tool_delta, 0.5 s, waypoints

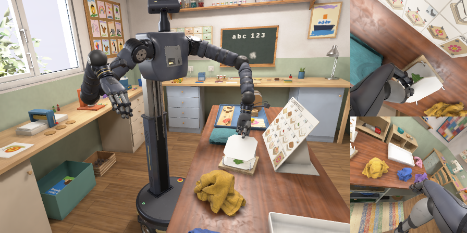R -221 258 812, 0 100 0, 69 0 -72, 96, tips 15 -12 123, 21 106 124, 4 106 125, -13 107 122, -28 104 102. L 337 509 1050, -43 45 -78, -21 -89 -40, 0, tips 15 -40 124, 24 -52 125, 6 -53 125, -10 -43 56, -22 -42 51. Base. Camera 629, -2 34 94, 100 5 0

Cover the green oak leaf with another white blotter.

R500500500t500500500 L498466531487502496500t502486495i498507497m499506497r500500500l500500500 B500500500
